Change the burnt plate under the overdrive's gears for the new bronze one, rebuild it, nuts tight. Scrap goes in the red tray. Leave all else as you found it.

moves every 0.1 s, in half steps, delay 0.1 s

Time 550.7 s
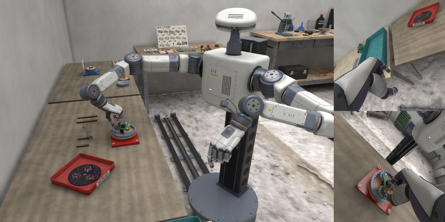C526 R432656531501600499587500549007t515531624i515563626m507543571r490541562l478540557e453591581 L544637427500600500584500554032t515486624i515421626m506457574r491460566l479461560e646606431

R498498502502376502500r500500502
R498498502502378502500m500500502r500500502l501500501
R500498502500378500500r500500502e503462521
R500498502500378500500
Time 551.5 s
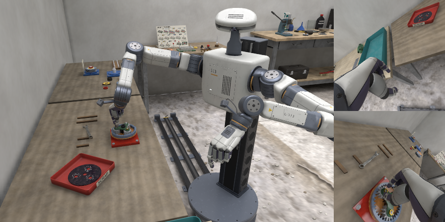C526 R432655531500600500441500580006t516531624i515563626m506543574r490540566l479539560e454576586 L544637427500600500584500554032t515486624i515421626m506457574r491460566l479461560e646606431

R500500500500378500500
R500500502500378500500e510536621
R498498502498378500500
R498498502498380500500
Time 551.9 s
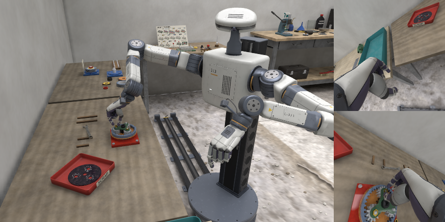C526 R432655531500600501400500510006t516531624i515563626m506543574r490540566l478539560e455578607 L544637427500600500584500554032t515486624i515421626m506457574r491460566l479461560e646605431

R498500502498388500500
R498502500498400500500
R498504500498412500500
R496506499498422500500
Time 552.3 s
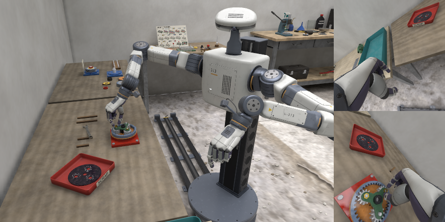C526 R432655531500600501422501438006t516531624i515563626m506543574r490540566l478539560e460584626 L544637428500600500584500554032t515486624i515421626m506457574r491460566l479461560e646605431

R496506501498440500500
R496502501498466500500
hold
hold
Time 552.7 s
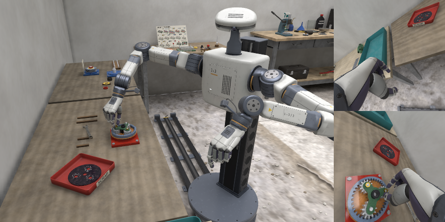C526 R432656531500600500454500411006t516531624i515563626m506543574r490540566l478539560e462586630 L544637427500600500584500554032t515486624i515421626m506457574r491460566l479461560e646605431

hold
Rt500503501i501494500
hold
Rt500504500i501494500
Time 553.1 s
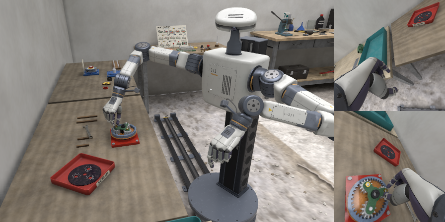C526 R432656531500600500455500411004t516533624i516560626m506543574r490540566l478539560e462586630 L544637427500600500584500554032t515486624i515421626m506457574r491460566l479461560e646605431

Rt499502499
Rt500506498i501493498m500500499r500501499l501501499
Rt500508498i501492497m500500497r500500497l501500497
Ri501492497r500500497l501500497
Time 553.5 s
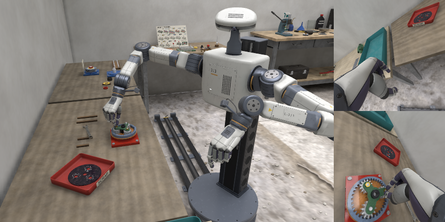C526 R432655531500600500455500411000t515538623i517553625m506543573r490540565l479539559e462586630 L544637427500600500584500554032t515486624i515421626m506457574r491460566l479461560e646605431

R500502500t500506498i501493497m500500497r500500497l501500497
R500506500t500499500i500499500m500500497r500500497l501500497
R500508500t500502499i500496499m500500497r500500497
R500512502502506498500m500500497r500500497l500500498
R502512502502528498500m500500497l500501498
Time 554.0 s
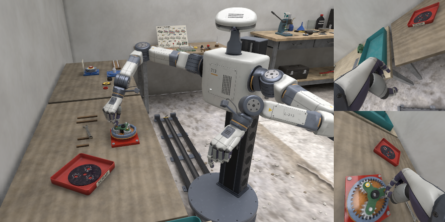C526 R432656531500600500455499411000t515539623i517552624m506543569r490540561l480539555e462586630 L544637427500600500584500554032t515486624i515421626m506457574r491460566l479461560e646605431

R502514502502552498500m500500497r500501498e495510493
R502514502502576500500i501498499m500501498l500501499e489528482
R499514504502592500500t501502499i500499499r499502499l500501499e481528466
R499514504500606498500l500501500e474514439
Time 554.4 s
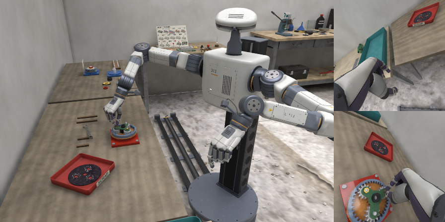C526 R432656530500600500430500428000t515539623i517551624m506544565r491541558l479540553e461587628 L545637427500600500584500554032t515486624i515421626m506457574r491460566l479461560e646606431

R499514504500616498500t501503499i500497499e468498411
R499512504502622498500t501506498i501495498r500501499l500501500
R502514502502624500500m500500499l500501499e473494386
R502512502502624500500i501495498m500500498r500501498e480496381
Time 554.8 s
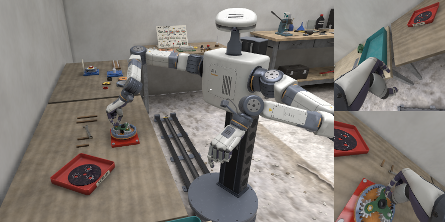C526 R432656531500600499400500496000t515539623i517551624m506544565r490542558l478541553e455588614 L544637427500600500584500554032t515486624i515421626m506457574r491460566l479461560e646606431

R504512503502624498500l500500499e487504386
R504514501503624496500e494494391
R504514501502624498500m500501499e503476399
R504514501502622498500e508472408
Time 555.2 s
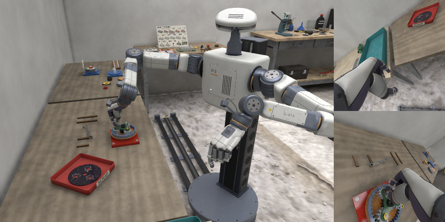C526 R432656531500600499431501572000t514539623i517551624m506544563r490543556l478542551e453587593 L544637427500600500584500554032t515486624i515421626m506457574r491460566l479461560e646605431

R504512499502626498500e508492428
R503512496500624498500e504522454
R503512496500626500500e500542476
R503512496500624500500e498542489
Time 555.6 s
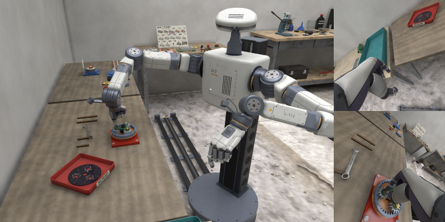C526 R432656531500600500507500600000t514540623i517551624m506546562r490543556l478542551e454584579 L544637427500600500584500554032t515486624i515421626m506457574r491460566l479461560e646606431

R501512496500626498500e497534504
R501512496498622500500e494524523
R499512496498624500500t501506499
R499512496498624500500
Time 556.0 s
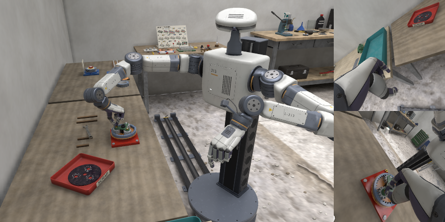C526 R433656531500600501579500561000t515540623i517551624m506546562r490543556l478542551e453590580 L544637427500600500584500554032t515486624i515421626m506457574r491460566l479461560e646605431

R497514495498624500500
R497514495500626500500
R496514497500624500500t501505498
R496514499500624500500e516496618
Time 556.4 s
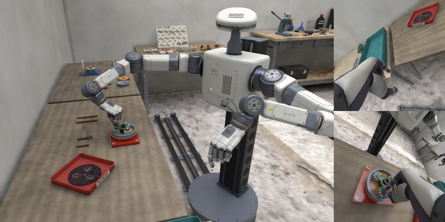C526 R433656531500600501598500482000t515540623i517551624m506546562r490543556l478542551e452592595 L545637428500600500584500554032t515486624i515421626m506457574r491460566l479461560e646605431

R494514499500626500500e523488616
R494514501498620500500
R496514501498612500500
R495514503498600500500
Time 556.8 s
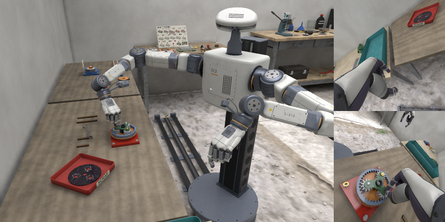C526 R433656530500600501553501415000t515539623i517551624m506546562r490543556l478542551e456590616 L545637428500600500584500554032t515486624i515421626m506457574r491460566l479461560e646605431

R495512503500584500500
R497512504500562500500
R497512504500534500500
hold
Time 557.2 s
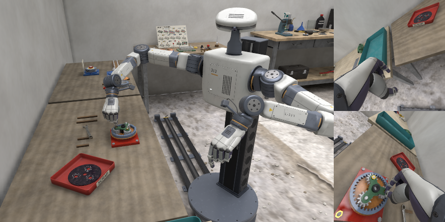C526 R432656530500600500499500400000t515539623i517551624m506546562r490543556l478542551e460588627 L545637427500600500584500554032t515486624i515421626m506457574r491460566l479461560e646605431

hold
R497508504
R497506504502498500500t501503499i500498499m500500502r500500501l500500501
R497504504500478500500t500497501i499505501m500500504r500500503l500500503
R497502504500452500500t500492501i498510501m500497508r500499506l501498507
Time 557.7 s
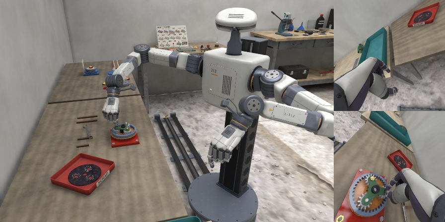C526 R432656530500600500494500400000t515540623i517551624m506545563r490543556l478542551e461588628 L544637427500600500584500554032t515486624i515421626m506457574r491460566l479461560e646605431

R498500502500422500500t500491502i498511502m500499506r500498508l501498504
R500500498500400500500t500493501i498511502l500499502
R501498496500388498500i499508501m500500502r500498503l500500502
R500498498500380498500t500499500i500502500m500500502r500500502
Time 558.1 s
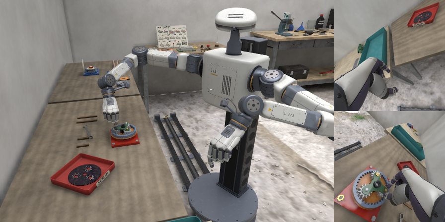C526 R432656531500600501539501408007t515532624i515562626m506544570r490541564l478540557e458590621 L544637428500600500584500554032t515486624i515421626m506457574r491460566l479461560e646605431

R500498498500378500500i500499500m500500502r500500501
R500500500500376500500i500498500m500500502
R500498498500376500500l501499501
R500500500502376500500m500500502e499492390
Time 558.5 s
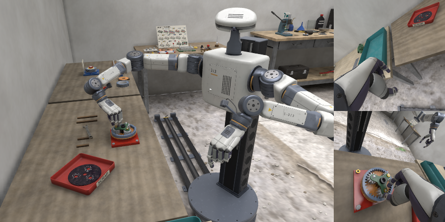C526 R432656531500600500594500466009t515530624i515564626m507544573r490540566l478540559e453593600 L544637427500600500584500554032t515486624i515421626m506457574r491460566l479461560e646605431

R500500500502376500500
R500498500502376502500
R500498500502376502500e509462437
R498498502502378502500
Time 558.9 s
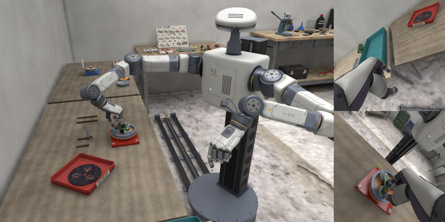C526 R432656531501600499588500548008t515530624i515563626m507544575r490540566l479539560e453591582 L544637427500600500584500554032t515486624i515421626m506457574r491460566l479461560e646605431

R498498502502378500500e508458479
R500498502500376500500
R500498500500376500500
R500500502500378500500e500466535
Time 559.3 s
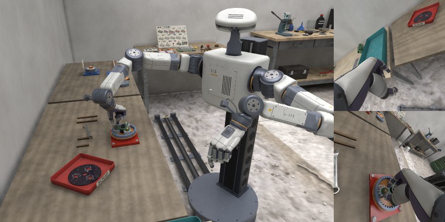C526 R432656531500600500522500597008t515530624i515563626m507544575r490540566l479539560e454583577 L544637427500600500584500554032t515486624i515421626m506457574r491460566l479461560e646606431

R500500500500378500500
R500500500500380500500
R500500500500378500500
R500500502500378500500
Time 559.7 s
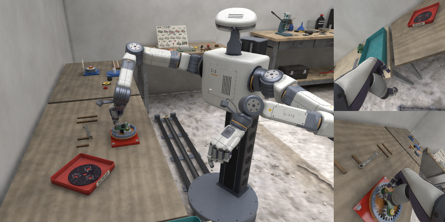C526 R432655531500600500442500582008t515530624i515563626m507544575r490540566l479539560e454577586 L544637427500600500584500554032t515486624i515421626m506457574r491460566l479461560e646605431

R500498502500378500500e505508612
R500500500500378500500e509534623
R498500500498378500500
R498500502498378500500
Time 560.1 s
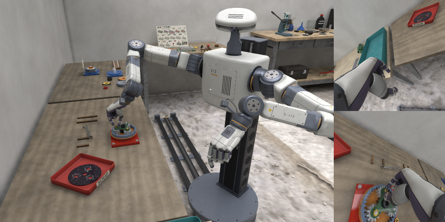C526 R432655531501600501401500512008t515530624i515563626m507544575r490540566l479539560e455579606 L544637427500600500584500554032t515486624i515421626m506457574r491460566l479461560e646606431

R498500502498388500500
R498500500498400500500
R496502499498410500500
R496504499498422500500e514522537
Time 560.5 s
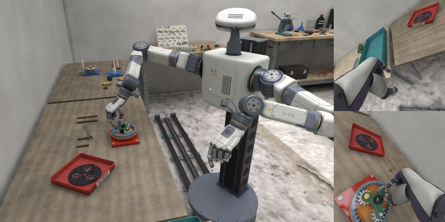C526 R432655531500600501421501439008t515530624i515563626m507544575r490540566l479539560e460584626 L544637427500600500584500554032t515486624i515421626m506457574r491460566l479461560e646606431

R496504501498438500500
R498502502498464500500
R498500500
hold
